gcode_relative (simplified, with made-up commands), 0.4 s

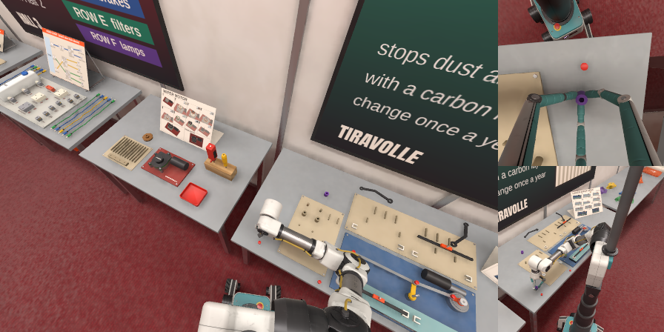R 414 -40 20, 0 0 -100, 82 57 0, 18, tips 0 -15 199, 14 8 199, -13 7 199. Base. Camera 47 4 1179, 55 7 -83, 13 -99 0

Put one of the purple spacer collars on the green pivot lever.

G91 G1 X-19.1 Y-91.1 Z30.6 A-0.1 B1.3 C-7.6 S3.0
